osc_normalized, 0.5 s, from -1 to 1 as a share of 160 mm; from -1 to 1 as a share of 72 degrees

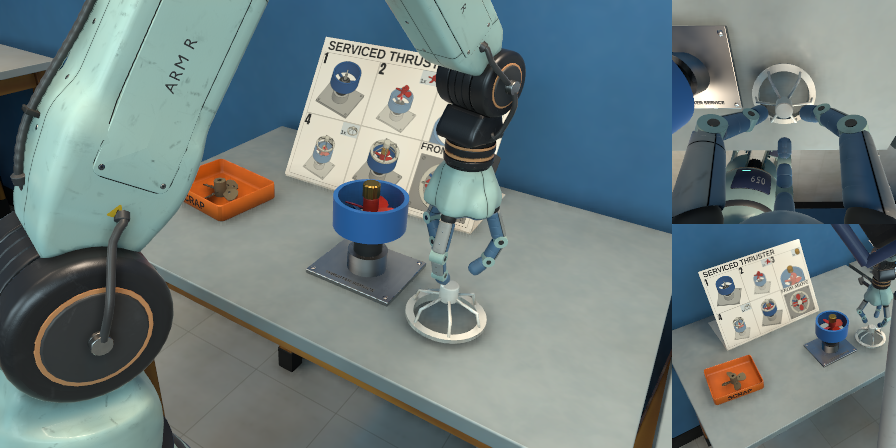R 421 5 99, 1 0 -100, -20 -98 0, 43, tips 0 -29 146, 25 14 146, -25 15 146. Base. Camera -88 -391 521, 53 68 -51, 80 -60 2

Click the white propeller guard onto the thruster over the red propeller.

[-0.004, 0.003, -0.104, 0.002, 0.002, -0.017, 0.39, 0.000, 0.000, 0.000, 0.000, 0.000, 0.000, 0.000, 0.000, 0.000, 0.000, 0.000, 0.000]
